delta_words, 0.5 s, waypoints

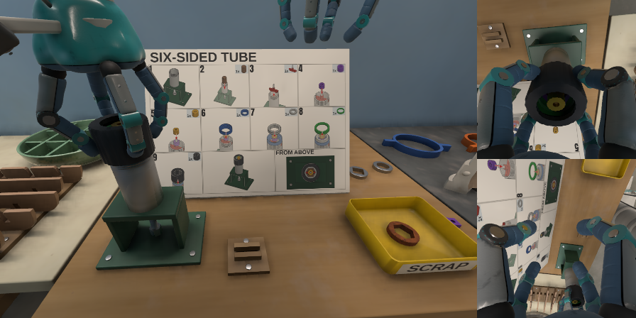R 111 -4 320, 0 100 -1, -54 -1 -84, 63, tips 0 -38 123, 38 0 123, 0 38 123, -38 0 123. L -134 101 208, 0 100 0, -73 0 -68, 51, tips 0 32 123, 32 0 122, 0 -33 122, -32 0 122. Base. Head -16 32. Camera 290, 0 53 85, 100 0 0

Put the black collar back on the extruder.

R right 0 close 1t500500500i500500500m500500500r500500500 L right 1 down 2 cw 2 open 9t500505500i505500501m500495501r495500500 B500500500
